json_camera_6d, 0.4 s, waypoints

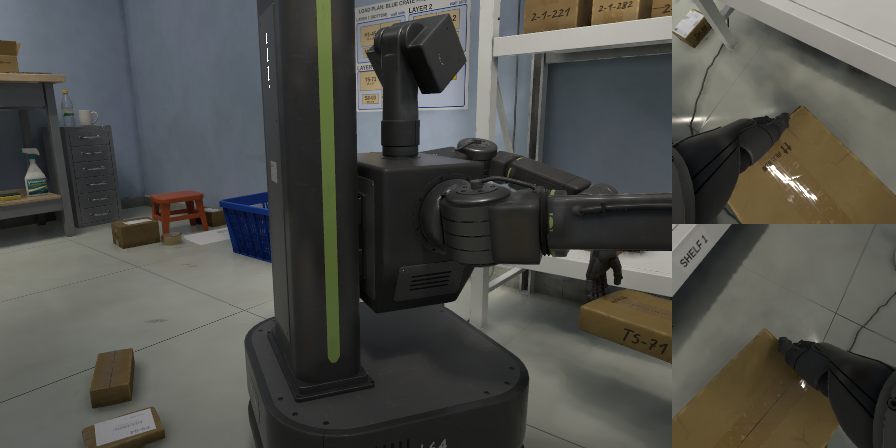R 690 170 889, -25 53 81, 53 77 -35, 18, tips 50 78 70, 26 106 94, 5 112 100, -17 106 96, -38 90 82. L 603 142 1026, 50 78 -37, 21 -53 -83, 18, tips 50 -79 71, 27 -107 93, 5 -112 100, -17 -107 95, -38 -91 82. Base. Camera 673, -3 -97 -22
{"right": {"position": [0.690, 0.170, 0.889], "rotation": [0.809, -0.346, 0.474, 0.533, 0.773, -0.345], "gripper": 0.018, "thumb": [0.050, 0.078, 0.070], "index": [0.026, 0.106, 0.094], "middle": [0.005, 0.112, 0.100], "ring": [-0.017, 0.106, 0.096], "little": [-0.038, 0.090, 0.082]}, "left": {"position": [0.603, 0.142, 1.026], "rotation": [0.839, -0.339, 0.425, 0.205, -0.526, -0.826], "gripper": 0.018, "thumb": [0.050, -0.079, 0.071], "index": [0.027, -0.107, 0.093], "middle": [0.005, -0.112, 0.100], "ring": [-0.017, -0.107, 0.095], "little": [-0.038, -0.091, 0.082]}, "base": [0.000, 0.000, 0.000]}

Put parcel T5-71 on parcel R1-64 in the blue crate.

{"right": {"position": [0.669, 0.121, 0.891], "rotation": [0.681, -0.377, 0.628, 0.621, 0.752, -0.222], "gripper": 0.004, "thumb": [0.050, 0.078, 0.070], "index": [0.026, 0.102, 0.097], "middle": [0.005, 0.107, 0.102], "ring": [-0.016, 0.100, 0.098], "little": [-0.037, 0.086, 0.085]}, "left": {"position": [0.564, 0.099, 1.000], "rotation": [0.717, -0.373, 0.589, 0.333, -0.559, -0.759], "gripper": 0.003, "thumb": [0.050, -0.079, 0.071], "index": [0.026, -0.102, 0.097], "middle": [0.005, -0.106, 0.104], "ring": [-0.017, -0.104, 0.097], "little": [-0.038, -0.087, 0.084]}, "base": [0.000, 0.000, 0.000]}
